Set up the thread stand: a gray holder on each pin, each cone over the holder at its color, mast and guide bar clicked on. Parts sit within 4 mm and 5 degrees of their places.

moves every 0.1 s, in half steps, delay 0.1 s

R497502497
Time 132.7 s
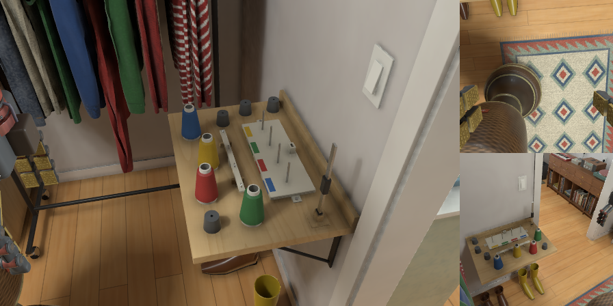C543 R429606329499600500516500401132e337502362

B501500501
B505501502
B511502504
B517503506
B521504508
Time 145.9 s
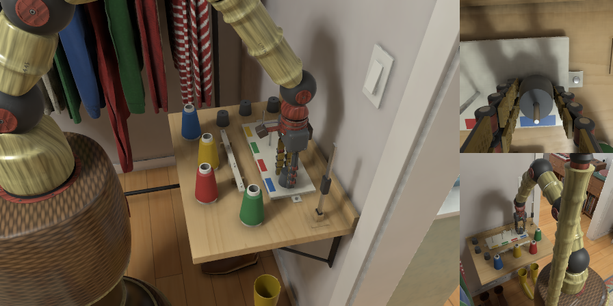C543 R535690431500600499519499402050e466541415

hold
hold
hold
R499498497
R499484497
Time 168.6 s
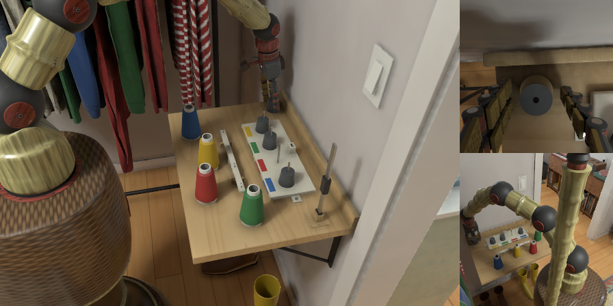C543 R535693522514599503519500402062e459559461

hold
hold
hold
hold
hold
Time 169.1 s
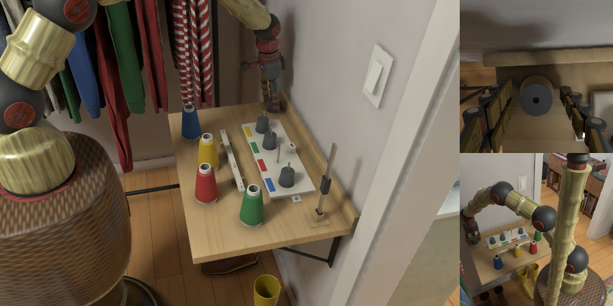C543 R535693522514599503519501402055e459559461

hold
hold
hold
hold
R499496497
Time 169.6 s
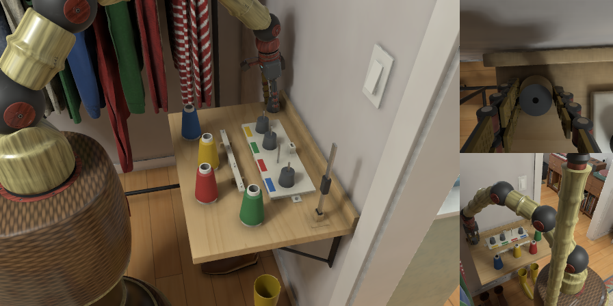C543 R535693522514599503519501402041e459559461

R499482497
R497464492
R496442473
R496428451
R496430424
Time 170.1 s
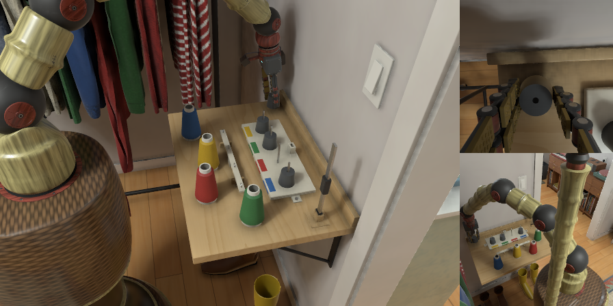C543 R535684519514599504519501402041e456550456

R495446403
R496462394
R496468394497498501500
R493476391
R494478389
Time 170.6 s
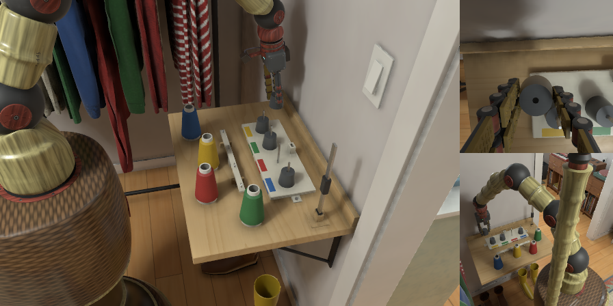C543 R533671494514599504520501402041e451536440

R495478387
R495480387
R493482386
R494488389
R496496399
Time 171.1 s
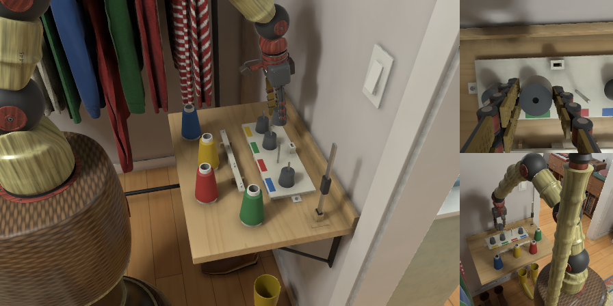C543 R532666465514599504520501402041e447527425

R495506414
R496516446
R498520477
R498516495
hold
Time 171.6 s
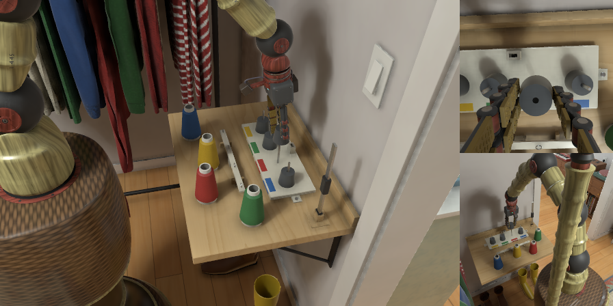C543 R531668450513599503520500402041e448527420

R497500496
hold
hold
hold
R499504497
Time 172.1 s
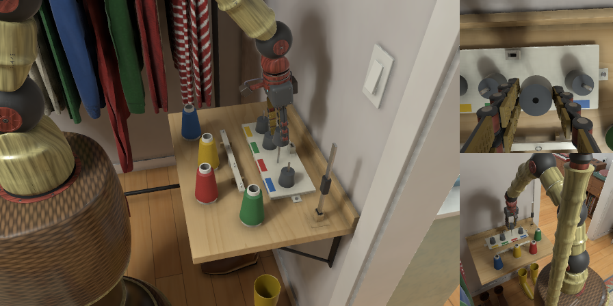C543 R531669450514599503520500402041e448527420

R496508498
R496512498
R496512498
R499512497
R499512497
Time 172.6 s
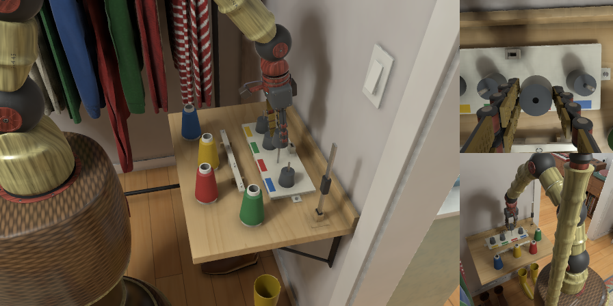C543 R531671450514599503520500402041e449528421

R497510496
hold
hold
R499502497
R500514496
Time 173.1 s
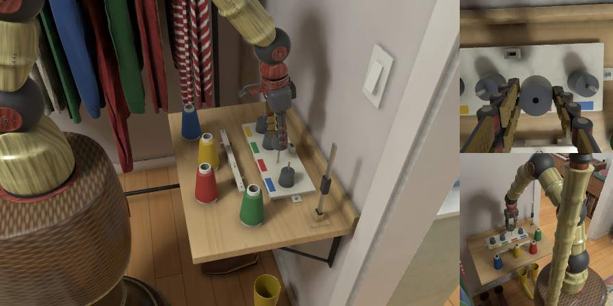C543 R530672450514599503520500402041e449529421

R500528496
R499548497
R499560497
R497560496
R497550496501500498500
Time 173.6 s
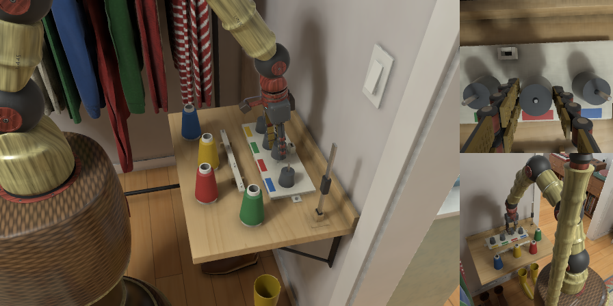C543 R531685450513599503520500402041e456535423

R497534496
R497522496
R499510497
hold
hold
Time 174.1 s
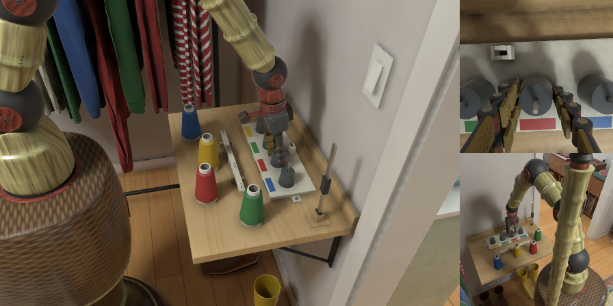C543 R531689450514599503520500402041e458538424

R499502497500500500500
hold
hold
hold
R497500496
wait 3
R499500497500500500520
hold
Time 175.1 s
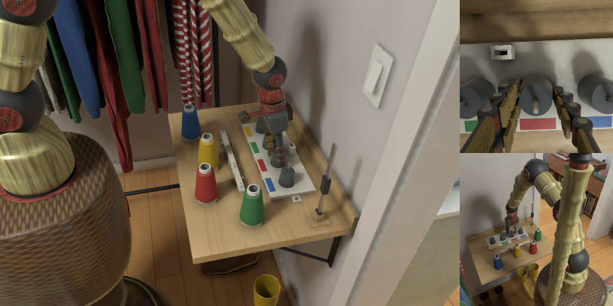C543 R530689450514599503520500402041e457538424

hold
hold
hold
hold
hold
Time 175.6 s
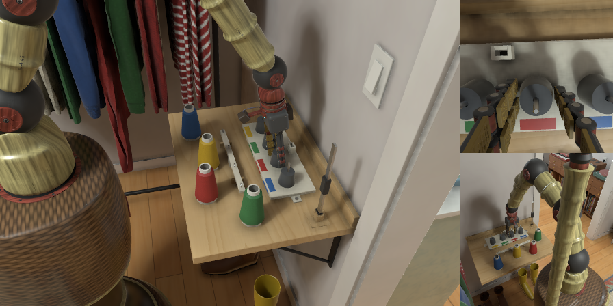C543 R531689451514599503520500402054e457538424

hold
R497498496
R497486496
R496470494501500503500
R488456489500500504500
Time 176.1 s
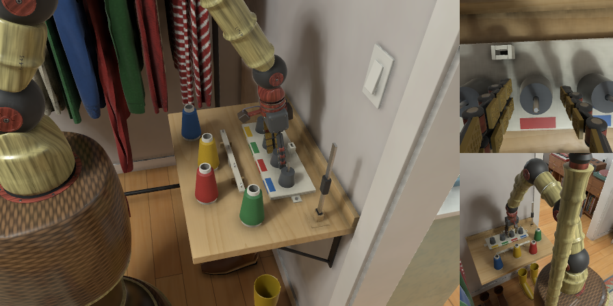C543 R530687451514599503520500402061e456536423

R473450482500500504500
R447448468499500506500
R423448454498500508500
R410452447499500506500
R407456445499500506500
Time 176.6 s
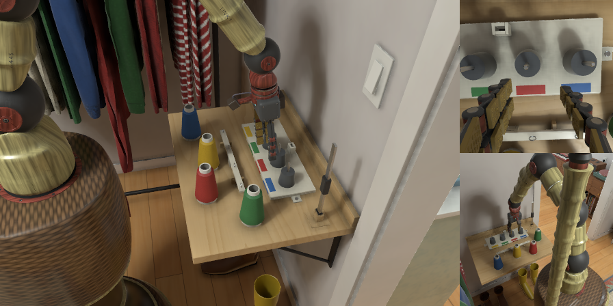C543 R518673443510600502520500402061e441523417

R403462444499500506500
R403464444499500506500
R403466444498500508500
R405470445498500508500
R412482448498500508500
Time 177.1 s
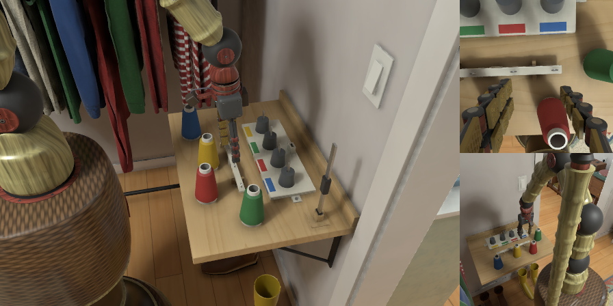C543 R492663430506600501520500402061e420512408

R426494456498500508500
R456510471498500508500
R483520485498500508500
R496516494
hold
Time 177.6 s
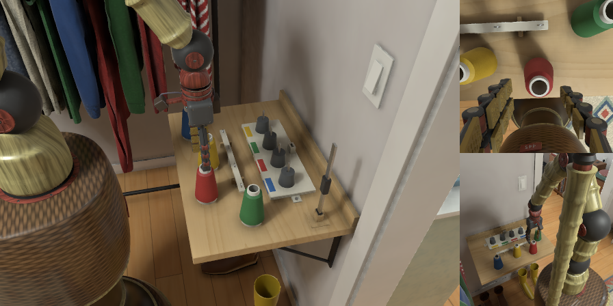C543 R479663423500600500520500402061e416511406

R497500496
hold
hold
hold
R503504495
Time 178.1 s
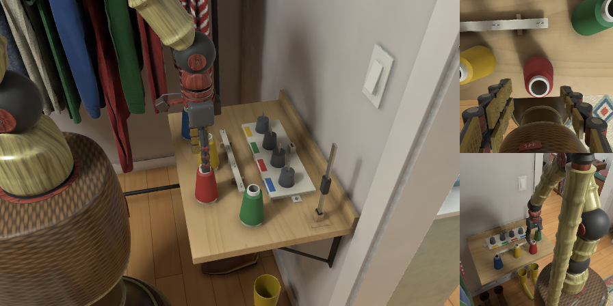C543 R479663423500600500520500402061e416511406

hold
hold
hold
R499516493
R500532491
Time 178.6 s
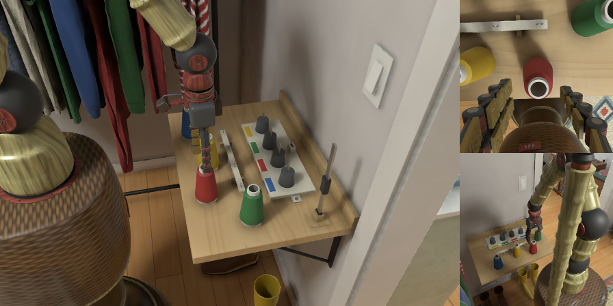C543 R479664423500600500520500402061e417512406

R500552491
R501562494
R500552496
R499532497
R497514496501500498500
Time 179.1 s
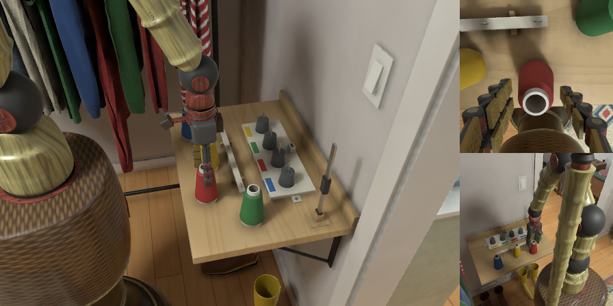C543 R480676422499600500520500402061e427517408

hold
hold
hold
R500502496500500500479
hold
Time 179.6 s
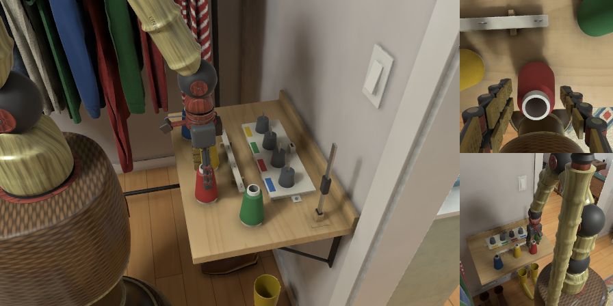C543 R480677422500600500520500402061e427517408

hold
hold
hold
hold
hold
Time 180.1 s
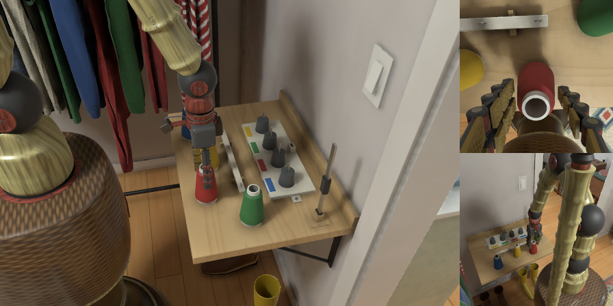C543 R479677422500600500520500402048e427517408

hold
hold
R500502496500500500491
R500498496
R500488496
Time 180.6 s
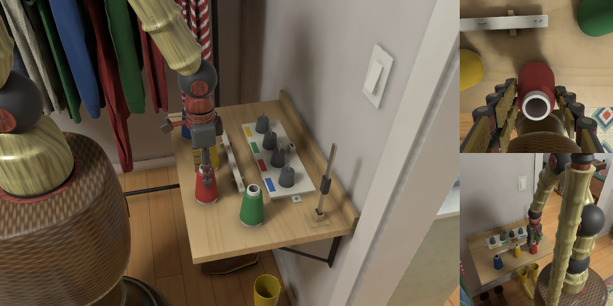C543 R480677422500600500520500402047e427517408

R503474499
R522458509
R545450523
R568448535502500501500
R580452541
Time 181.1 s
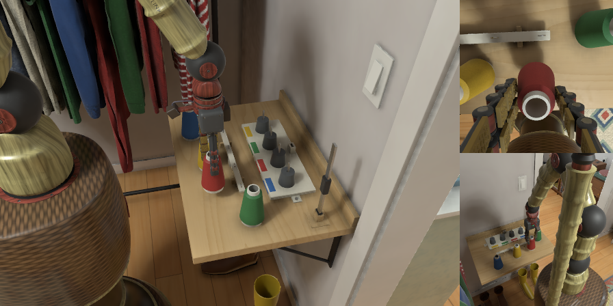C543 R488666427500600500520500402047e425514409

R587456545
R587458545
R586460546
R586462546
R589466546
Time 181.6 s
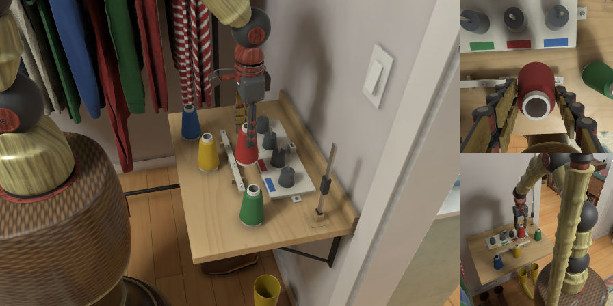C543 R512655440499600500520500402047e434517414

R589470546
R580480541
R566492534
R537506519
R515514506
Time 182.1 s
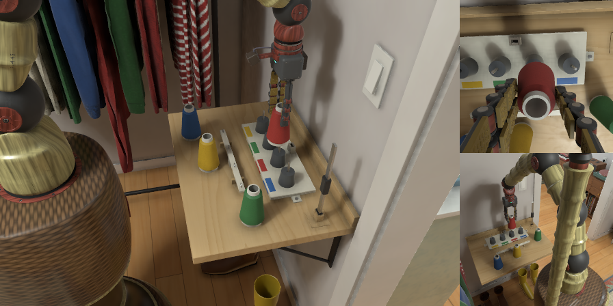C543 R531651450499600500520500402047e446523419

R500512496
R498506495
hold
hold
R499518497
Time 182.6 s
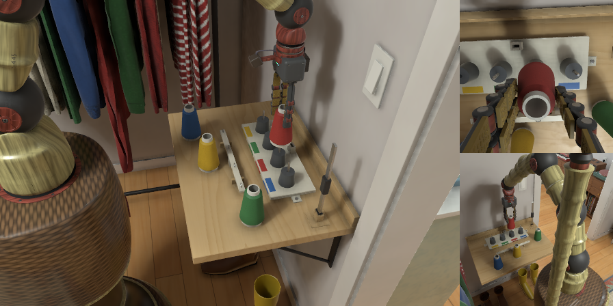C543 R531653450500600500520500402047e447524419

R497536496
R497560496
R499570497
R497572496
R497562496
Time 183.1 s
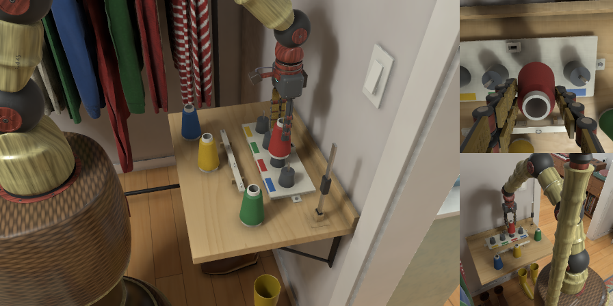C543 R531668450500600500520500402047e453531422

R497542496
R497526496
R499512497
hold
hold
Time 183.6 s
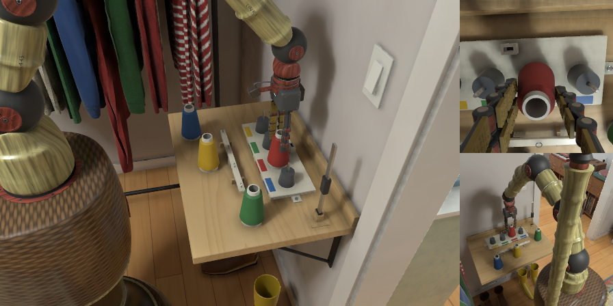C543 R531674450500600500520499402047e456533423

R499502497500500500500
hold
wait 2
R497502496500500500514
hold
hold
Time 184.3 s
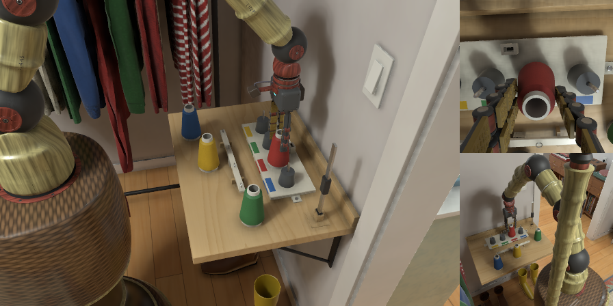C543 R531674451500600499519499402047e456533423

hold
hold
hold
hold
hold
R500496496
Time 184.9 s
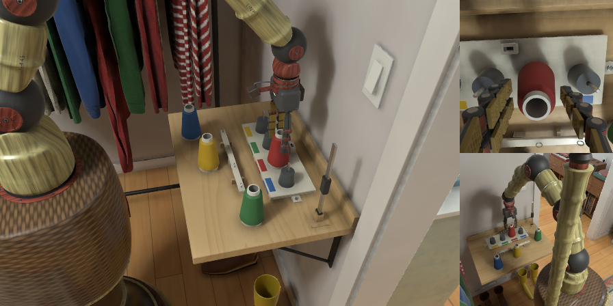C543 R531674451500600499519499402061e456533423

R500484496503500499500
R499464493
R495440488
R488430476
R477436452
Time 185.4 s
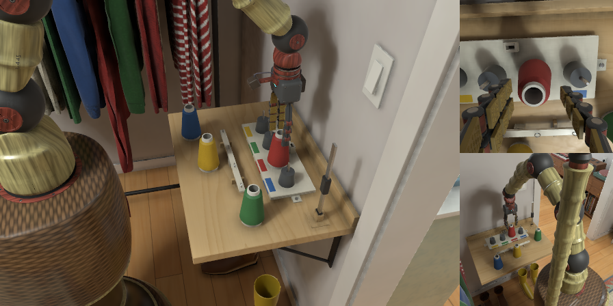C543 R530663448501600500519500402061e449527420

R468454427
R459474409
R455492403
R455502403
R455508403
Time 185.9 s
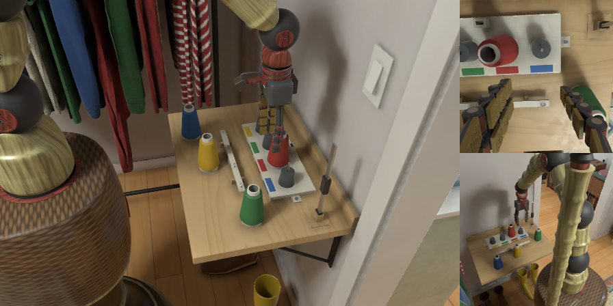C543 R520656426501600501519501402061e439519409

R455512403
R456518406
R461526415
R471530434
R483530462
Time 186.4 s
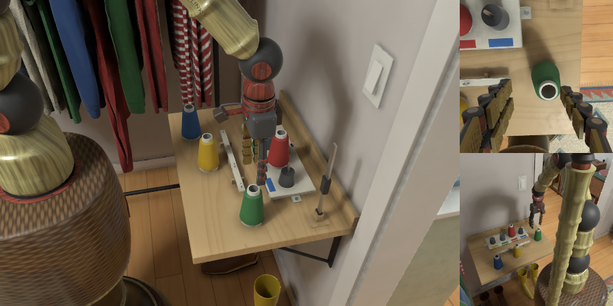C543 R509661405501600501519501402061e434517400

R494524486
R497514496497500501500
hold
hold
hold
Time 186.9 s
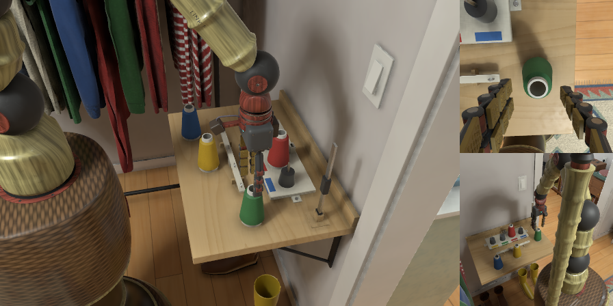C543 R508664403500600500519500402061e435518400

hold
R503516495
R503534495
R500552496
R500560496
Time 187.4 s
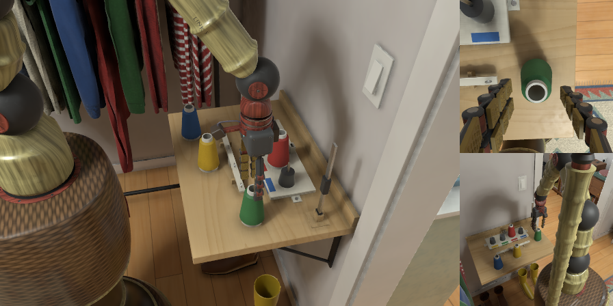C543 R509669403500600500519500402061e440521400

R497552496
R499534497500500500500
R497514496
hold
hold
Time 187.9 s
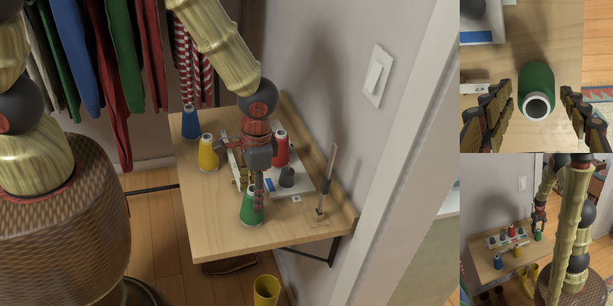C543 R509677403500600500519500402061e444525400

hold
R499502497502500501479
hold
hold
R500502496
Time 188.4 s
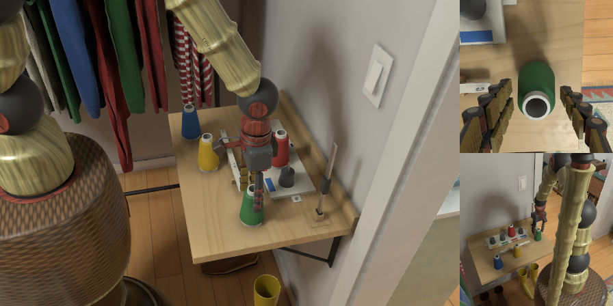C543 R509677403499600500519500402057e445525399

hold
hold
hold
hold
R499500497500500500492
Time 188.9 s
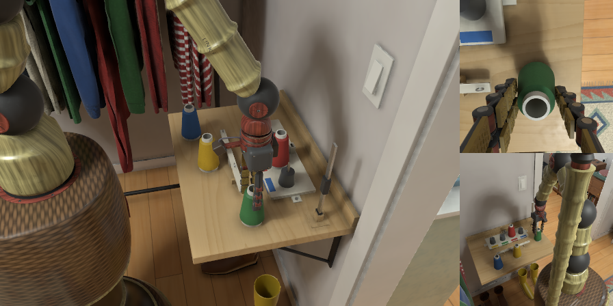C543 R509677403499600500519500402047e445525399

R499486497
R497468501
R494446521
R489432544
R485434569
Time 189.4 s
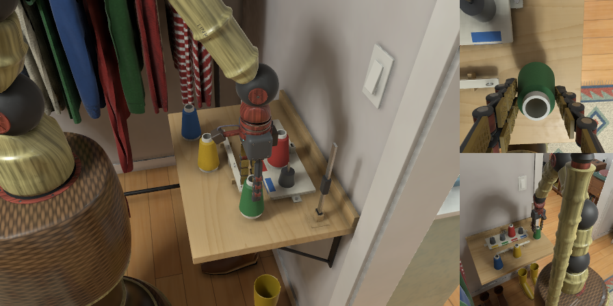C543 R508667408500600500519500402047e437520402

R481448585
R483458595
R486462598
R495464598
R507464596
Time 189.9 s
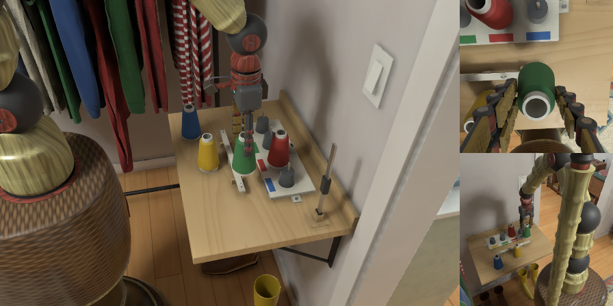C543 R505655433500600499519499402047e428515411

R524462593
R537464591
R551466585
R560468580
R566478577
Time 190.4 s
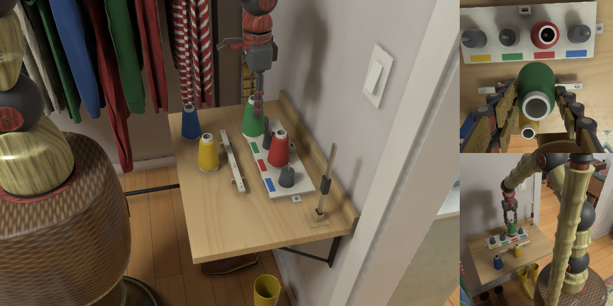C543 R516645457499600499519499402047e434517420

R563494570
R550522552
R531542532
R513544514
R504532502
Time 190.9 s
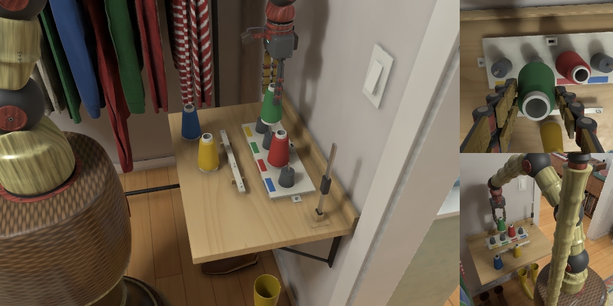C543 R527651470499600499519499402047e445525428

R498516495
hold
hold
hold
R499518497
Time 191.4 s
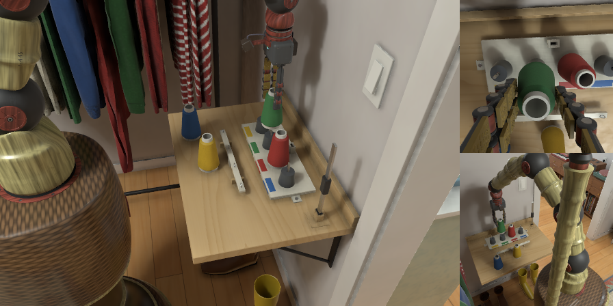C543 R527653470500600500519500402047e446526428

R500538496
R500560496
R502570496
R499570497
R497562496
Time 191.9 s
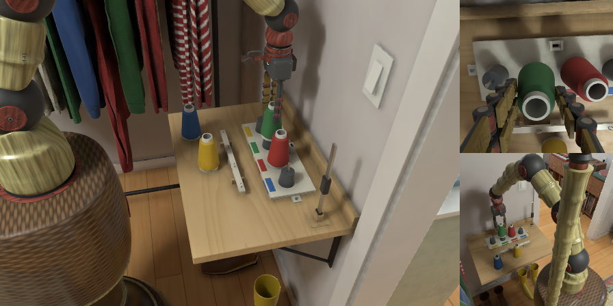C543 R528668470499600499519500402047e452532431

R497544496
R496526495
R497510496
R497504496
hold
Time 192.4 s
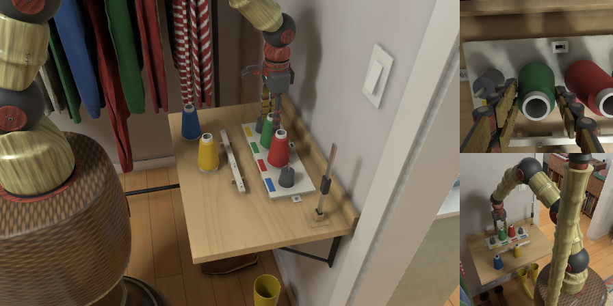C543 R527674470500600500519500402047e454535432

hold
R497500496
hold
hold
R499500497
R499502497500500500514
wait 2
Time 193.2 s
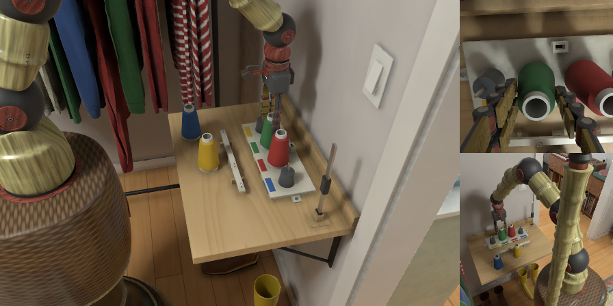C543 R527674470500600499519499402047e454535432

hold
hold
hold
hold
hold
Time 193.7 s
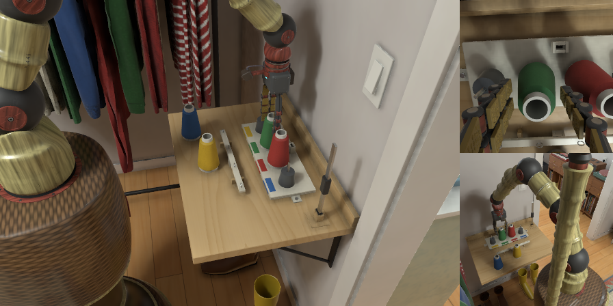C543 R527674470500600499519499402061e454535432

R497494496
R497484496
R498470495502498501500
R496458494
R483454489
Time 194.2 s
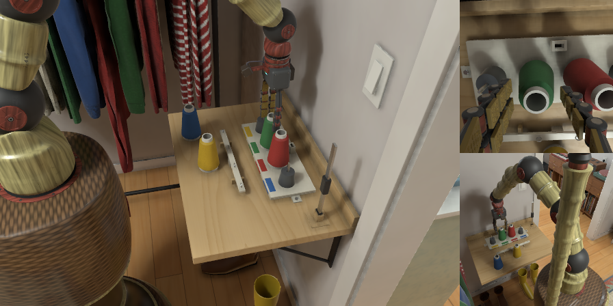C543 R527668470499600500520500402061e452532431

R455458482
R429468473
R412476466
R405484462500500500500
R405488462
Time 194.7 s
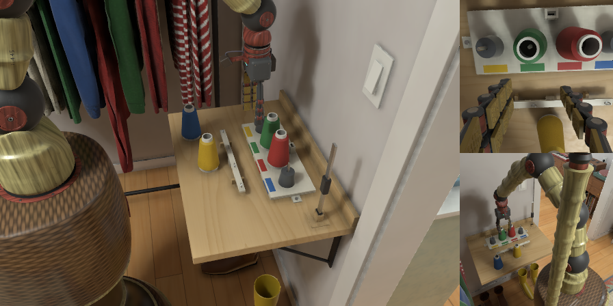C543 R509660463500600500520500402061e436521424

R403494462
R403496462
R406502463
R420510468
R439518474
